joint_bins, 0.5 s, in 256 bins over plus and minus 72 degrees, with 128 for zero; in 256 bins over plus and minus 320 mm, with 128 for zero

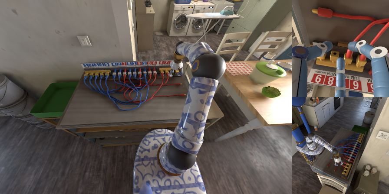R joints 24 36 19 77 -18 56 -68, 642 -132 118, 22 -10 -97, 40 92 0, 34, tips 0 -25 146, 21 13 146, -21 13 146. Torso joints 494. Base. Head -4 53. Camera 14 146 650, 60 -4 -80, -7 -100 0

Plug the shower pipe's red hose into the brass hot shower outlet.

114 127 108 128 131 132 193 63 128 128 128 128 128 128 128 128 128 128 128 128 128 128 128
